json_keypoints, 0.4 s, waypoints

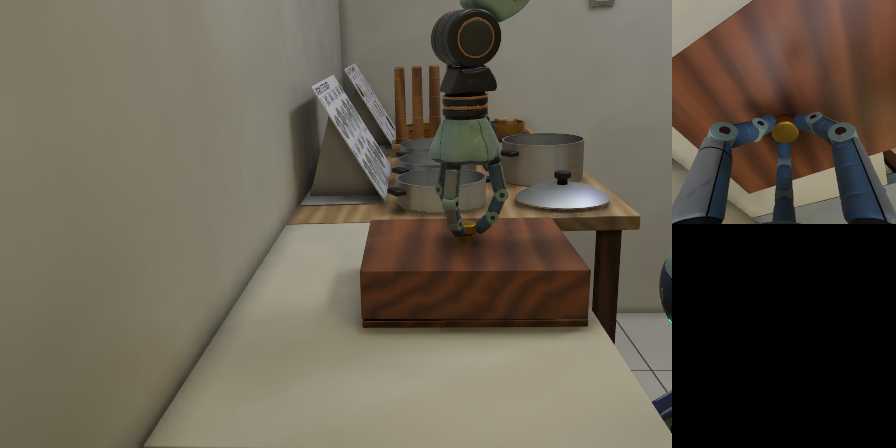R 342 129 104, 0 0 -100, -65 76 0, 23, tips 0 -19 146, 18 10 147, -17 10 146. Base. Camera 299 1046 367, 23 -93 -27, -97 -23 -6
{"arm": {"points": [341.8, 129.1, 223.9, 356.2, 112.6, 103.9, 328.2, 145.7, 103.9], "thumb": [0.0, -18.6, 145.8], "index": [17.8, 10.2, 146.7], "middle": [-17.0, 10.2, 146.1]}, "base": [0.0, 0.0, 0.000]}

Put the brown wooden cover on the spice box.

{"arm": {"points": [340.8, 129.0, 221.0, 356.0, 111.8, 101.1, 326.7, 146.3, 101.0], "thumb": [0.0, -20.8, 145.9], "index": [20.1, 11.3, 146.7], "middle": [-19.2, 11.2, 146.2]}, "base": [-0.2, -0.1, 0.000]}
